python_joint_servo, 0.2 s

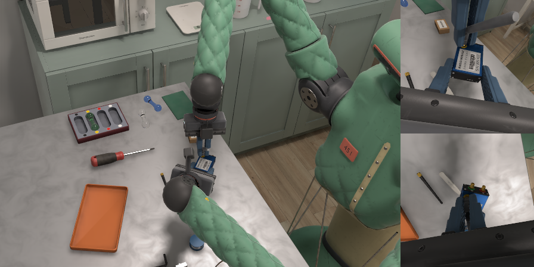R joints -11 140 16 135 130 -50 162, 529 -268 129, 6 12 -99, -89 45 0, 9. L joints 92 17 -89 100 -32 66 -75, 559 -230 104, -70 -51 -49, -58 81 -1, 45. Torso joints 535. Camera 1140 473 1164, -44 -55 -71, -81 58 6
right.servo_j([-0.196, 2.438, 0.285, 2.362, 2.276, -0.870, 2.827])
right.gripper.move(0.009)
left.servo_j([1.601, 0.302, -1.554, 1.746, -0.556, 1.150, -1.305])
left.gripper.move(0.045)
torso.move(0.535)

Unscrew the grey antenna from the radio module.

right.servo_j([-0.279, 2.319, 0.399, 2.332, 2.238, -1.015, 2.385])
right.gripper.move(0.000)
left.servo_j([1.602, 0.302, -1.555, 1.745, -0.556, 1.150, -1.301])
left.gripper.move(0.035)
